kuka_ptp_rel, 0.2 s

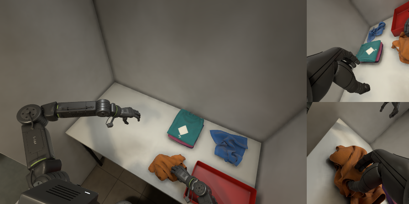R joints 44 53 -72 96 116 -35 -70, 463 -118 53, 7 34 -94, 21 92 34, 33, tips 13 18 104, 18 62 105, 3 64 105, -11 60 102, -23 62 92. L joints 119 68 -121 117 89 -35 10, 513 212 282, 14 -11 -98, -76 62 -17, 52, tips 12 -7 105, 18 -72 105, 3 -72 105, -11 -72 102, -22 -71 93. Torso joints 764. Base. Camera 184 -170 1069, 51 36 -78, 57 -82 -1

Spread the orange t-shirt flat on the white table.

R: PTP_REL {A1 0.13, A2 -0.18, A3 -0.03, A4 -0.13, A5 -0.12, A6 -0.04, A7 0.18}
R: GRIP(18.1)
R: SET_thumb({thumb_x 1.1, thumb_y 10.7, thumb_z -2.2})
R: SET_index({index_x 0.0, index_y -6.3, index_z -1.0})
R: SET_middle({middle_x 0.0, middle_y -4.5, middle_z -1.0})
R: SET_ring({ring_x 0.0, ring_y -1.8, ring_z 0.0})
R: SET_little({little_x 0.0, little_y -1.4, little_z 0.0})
L: GRIP(52.2)
L: SET_little({little_x 1.1, little_y 3.6, little_z 0.9})
